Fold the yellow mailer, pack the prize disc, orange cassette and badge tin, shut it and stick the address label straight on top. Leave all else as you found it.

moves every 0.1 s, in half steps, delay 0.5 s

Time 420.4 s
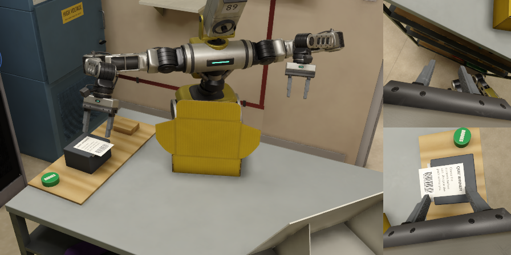C533 R425708562484589457406499533077e407682652 L608702624490586450402500520052e659674700

R498500502
hold
hold
hold
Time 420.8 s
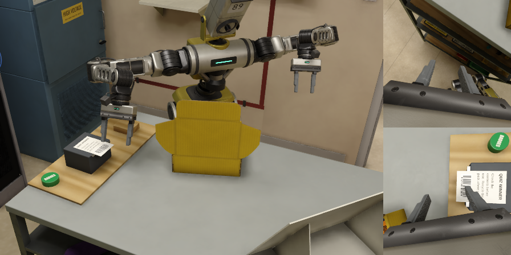C533 R441708551489589455402499522077e414682636 L617702633496586450400500508052e658674718

R459500483500504500500
R419500469498510500500
R401502463498512500500
R401500463498512500500
R404500462498512502500
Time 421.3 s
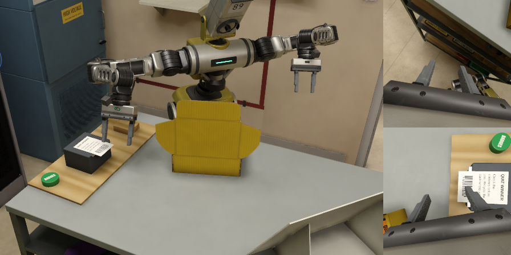C533 R441708551489589455402499521077e414683636 L616702633496586450400500508052e658674718

R404500462498512502500
R404500462498512502500
R405498464498510502500
R415498466498510502500e528466463
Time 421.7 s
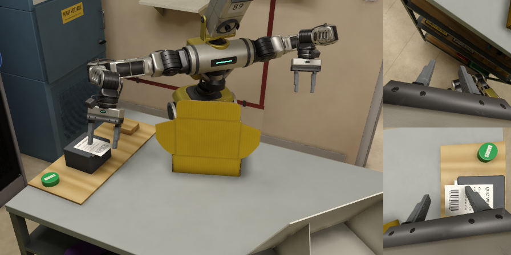C533 R427708545487588455404500527077e414683636 L616702633496586450400500508052e658674718

R424498470498510502500
R438496475498508502500
R466500487
hold
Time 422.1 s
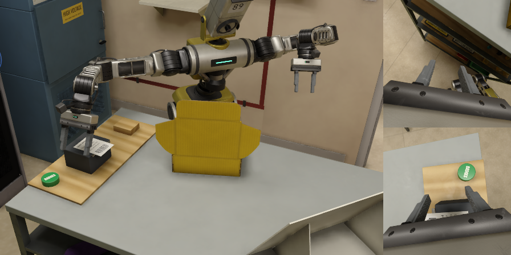C533 R404709536483588456407500536077e418678629 L616702633496586450400500508052e658674718

hold
hold
R500526498
R498550498500500500504
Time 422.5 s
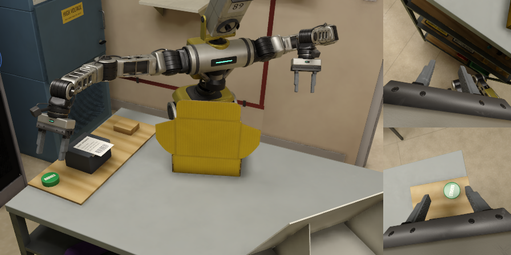C533 R390708531480588456409500542077e424674622 L616702633496586450400500508052e658674718

R496562499
R498560498
R500568500
R500574500
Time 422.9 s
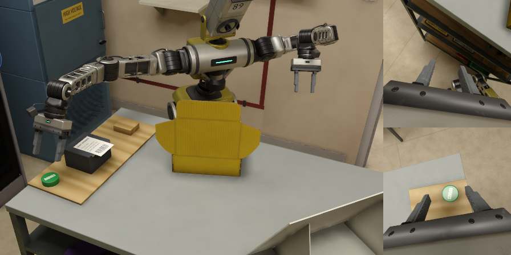C533 R389708530480587456409500542077e425673621 L617702633496586450400500508052e658674718

R498552502
R500520500
R502502498500500500497
hold
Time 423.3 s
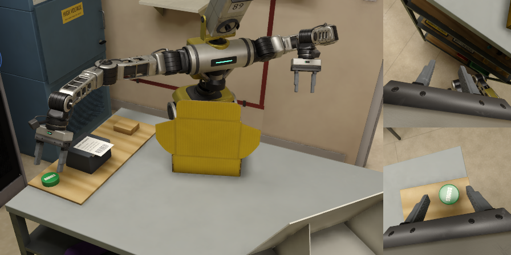C533 R388722530480587456409500542081e423679623 L617702633496586450400500508052e658674718

hold
R500500500500500500477
hold
hold
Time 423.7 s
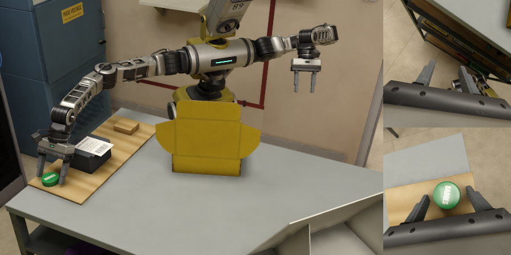C533 R388731530480587456409500542081e422681623 L616702633496586450400500508052e658674718

R500500500500500500497
hold
R500500500500500500496
R500500500500500500490
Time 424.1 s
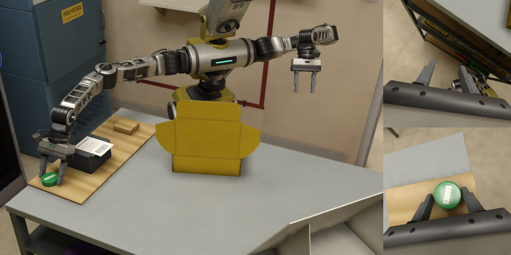C533 R388731530480587456409500542056e423681622 L617702633496586450400500508052e658674718

hold
R500490500
R500472500
R500476500
R500490500
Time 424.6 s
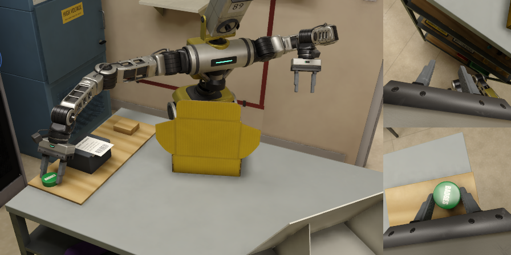C533 R388731530480587456409500542054e423681622 L617702633496586450400500508052e658674718

hold
R500500500
R500490500500500500506
R500452500
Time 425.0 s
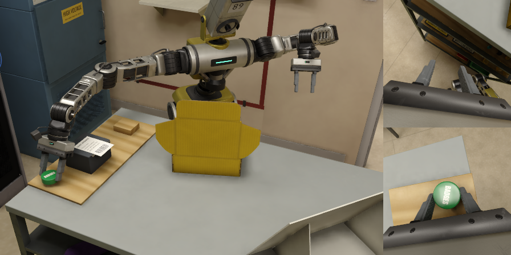C533 R388728530480587456409500542054e423680622 L616702633496586450400500508052e658674718

R502414500
R509400504
R521408508500498500500
R545440519502496500500
R569474531502496500500
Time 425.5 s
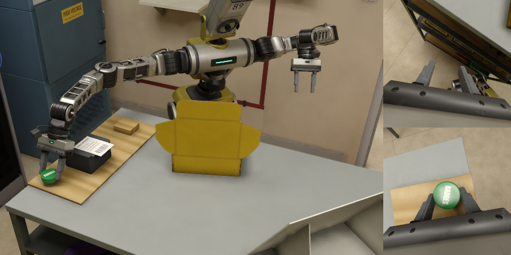C533 R388727530480588456409500542054e423680622 L616702633496586450400500508052e658674718

R584494538502494500500
R592500539502494498500
R598502540502494498500
R598502540502492498500
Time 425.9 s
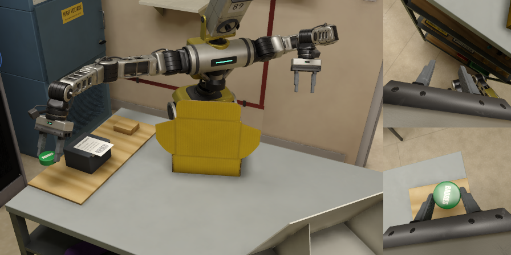C533 R390708531480587456409500541055e424674622 L617702633496586450400500508052e658674718

R597502542502492498500
R597502542503494496500
R597502542503494496500
R597504542504492499500
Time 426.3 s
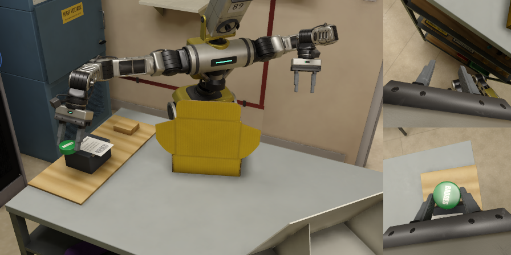C533 R407704538481588456407499538055e417678631 L616702633496586450400500508052e658674718

R598504540504492499500e505488497
R598502540502492498500e508480489
R601502533502492498500e511472484
R601506525502494498500
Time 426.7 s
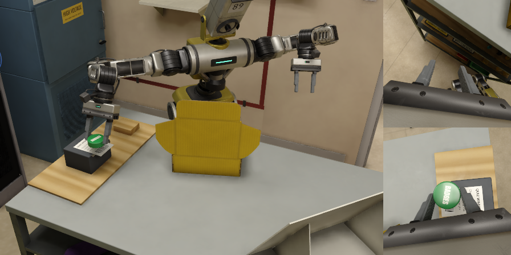C533 R428703547484588456406499533055e415682635 L616702633496586450400500508052e658674718

R603506513502494498500
R603506505502492498500
R604506501502492498500
R604506501502492498500e554446456
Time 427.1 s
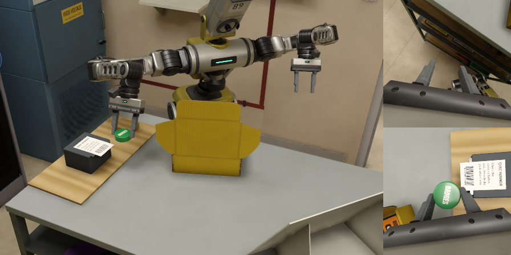C533 R449704556486589456404499528055e415680634 L616702633496586450400500508052e658674718

R604508501502494498500
R602506500500494498500
R602506500502492498500
R602504500502492498500
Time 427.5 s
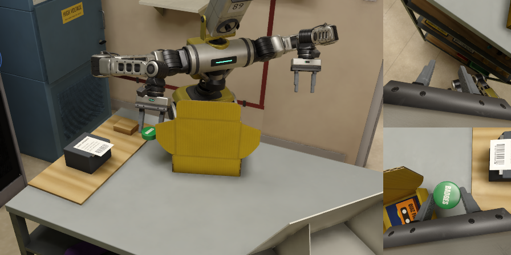C533 R471705560489590457403499523055e422671626 L616702633496586450400500508052e658674718

R604506499500494498500
R602506499500494498500e584476466
R602506500502492500500e586478471
R600504500500492500500e585486475
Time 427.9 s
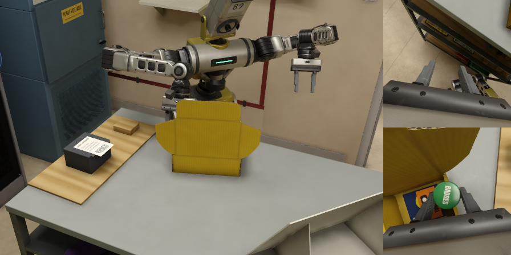C533 R494706560492590458402499518055e435661616 L617702633496586450400500508052e658674718

R567504501500496498500e558494485
R526502501
hold
hold
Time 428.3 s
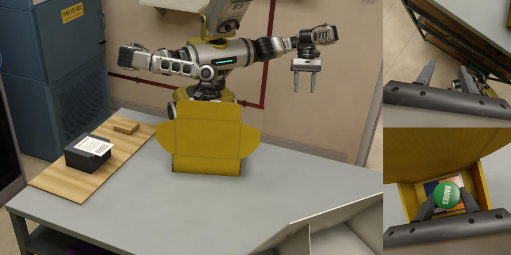C533 R520708560495591459401500513055e457654606 L616702633496586450400500508052e658674718

hold
hold
R500534502
R500568502
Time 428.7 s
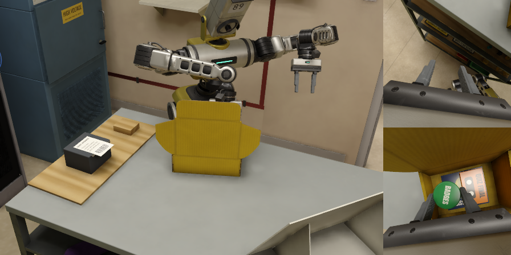C533 R532709560496591460400500510055e465653604 L617702633496586450400500508052e658674718

R500584502
R500578502
R500562500
R500542500
R500524502
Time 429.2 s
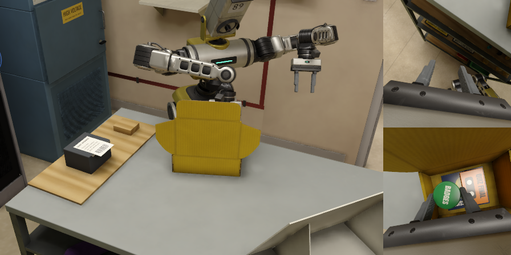C533 R532711561496591460400500510055e465654603 L617702633496586450400500508052e658674718

R500510500500498500514
hold
R500504500502500500500
hold
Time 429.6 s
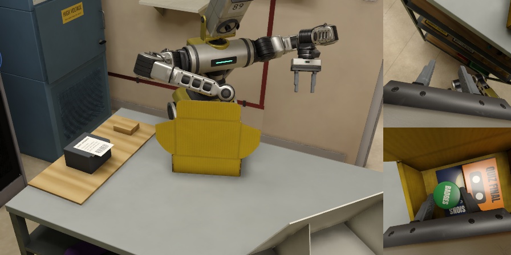C533 R532728561496591460400500510055e465661600 L616702633496586450400500508052e658674718

hold
hold
R500460500 L505498458498504500500
R500420500500498500500e492462517 L509496416498510500500
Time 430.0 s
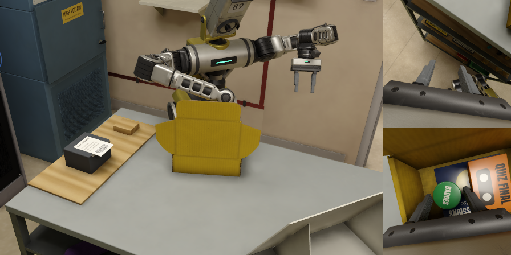C533 R532731561496591459400500509069e466662600 L617702633496586450400500508052e658674718

R501404496500494500500 L508498400498512502500
R503406495498488500497 L508496402496512501500
R504406493498484500500 L510496402496510499500
R504412493498484498500 L510496400496510499500e484472427
R501446494498490498500 L510496400494512501500e482478429
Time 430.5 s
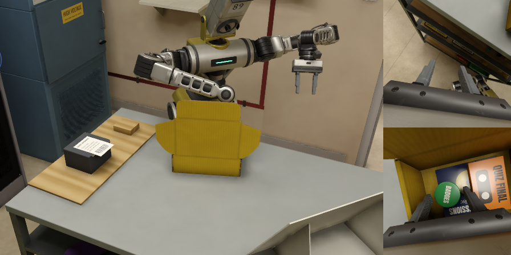C533 R532725561496591459400500509069e465661600 L617702627495586449401500510052e658672716

R500482498498496500500 L508494400494512501500
L508496400496510501500
L509496408496510499500
L506496442
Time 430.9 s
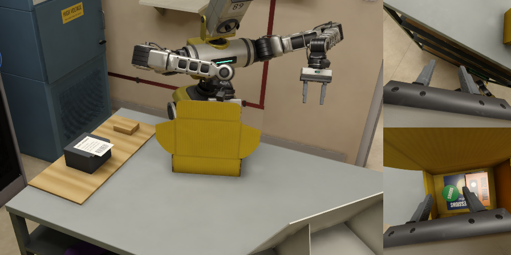C533 R532704560501591458400501500066e463653604 L619701606490585449402500518052e656665700

hold
L500498498498500502500
hold
hold
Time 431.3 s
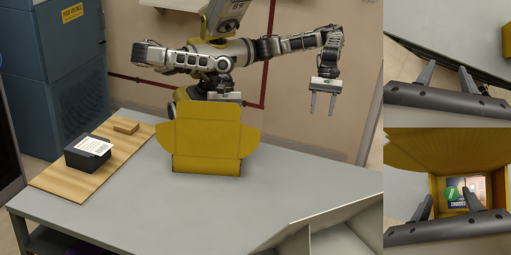C533 R532700559503590457400501496066e462651605 L622700582485584447404500528052e650662680

B500500499
B500500492
B500500478
R498500500 L498500500 B500500461
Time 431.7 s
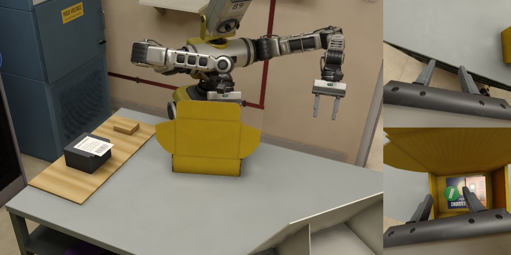C533 R532700559503590457400501496066e462651605 L622700579484583446404500528052e650662678

R496500499 L496500497 B500500447
R496500499 B500500438
L498500500 B500500433
B500500431
B500500434
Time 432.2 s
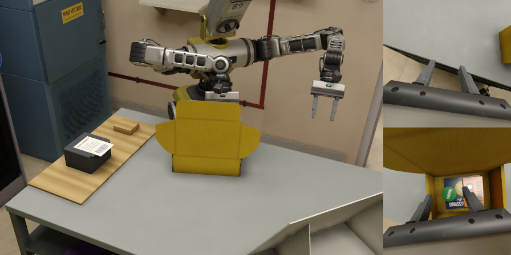C533 R528700559501590457400501499066e460651607 L618700577482583447405500531052e649663675

L500500500 B500500440
B500500451
L502500500 B500500464
B500500480
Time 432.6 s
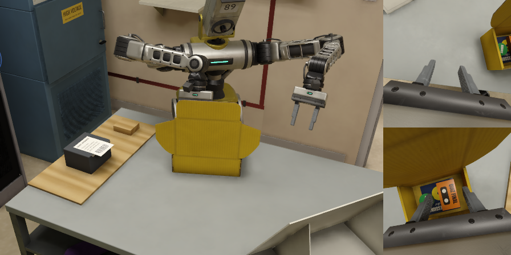C533 R503700561494590458401501517066e444651621 L594700562473583451412500548052e642663653

R502500500 L504500501
R504500499 L504500501
hold
hold
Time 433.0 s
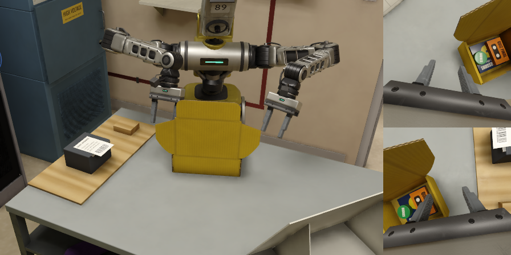C533 R478700569486590460406501535066e431652638 L568700553465583457422500563052e632662633

hold
R500500488496474499497
R500500478492450500493
R499502475490440500500
